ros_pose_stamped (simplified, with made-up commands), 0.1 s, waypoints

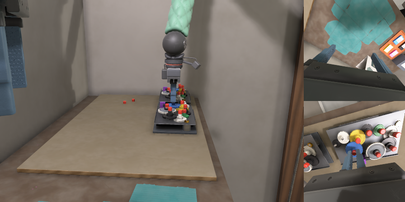R 273 -609 895, 0 0 -100, 42 91 0, 13. L 739 -12 1094, 0 0 -100, 0 100 0, 110. Base. Camera 693 297 1153, -33 -91 -26, -94 34 0
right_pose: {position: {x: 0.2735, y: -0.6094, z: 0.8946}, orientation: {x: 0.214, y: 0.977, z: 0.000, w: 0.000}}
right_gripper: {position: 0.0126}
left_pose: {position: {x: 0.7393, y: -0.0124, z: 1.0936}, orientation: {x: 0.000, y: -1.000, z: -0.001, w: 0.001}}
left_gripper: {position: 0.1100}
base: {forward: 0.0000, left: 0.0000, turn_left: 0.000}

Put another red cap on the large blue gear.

right_pose: {position: {x: 0.2732, y: -0.6089, z: 0.8932}, orientation: {x: 0.217, y: 0.976, z: -0.001, w: 0.004}}
right_gripper: {position: 0.0226}
left_pose: {position: {x: 0.7392, y: -0.0126, z: 1.0937}, orientation: {x: 0.000, y: -1.000, z: -0.001, w: 0.001}}
base: {forward: 0.0002, left: 0.0001, turn_left: 0.000}
